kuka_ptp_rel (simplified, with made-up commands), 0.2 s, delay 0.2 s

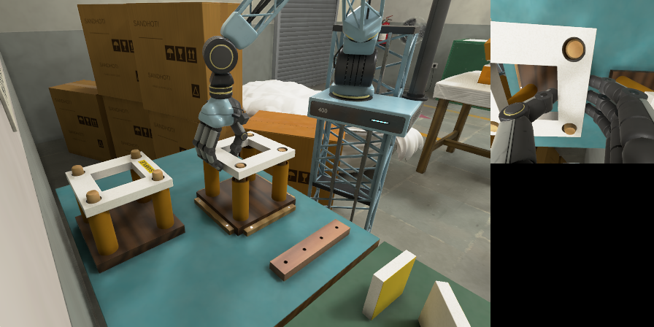R joints -16 34 -40 114 31 44 -27, 631 -156 1081, 0 0 -100, 97 -25 0, 47, tips 0 -36 175, 30 34 178, 0 34 178, -30 34 178. Torso joints 628. Base. Camera 1185 343 1453, -70 -53 -47, -60 80 0

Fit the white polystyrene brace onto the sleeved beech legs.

PTP_REL {A1 0.23, A2 0.19, A3 0.26, A4 0.16, A5 0.22, A6 -0.36, A7 -0.23}
GRIP(31.6)
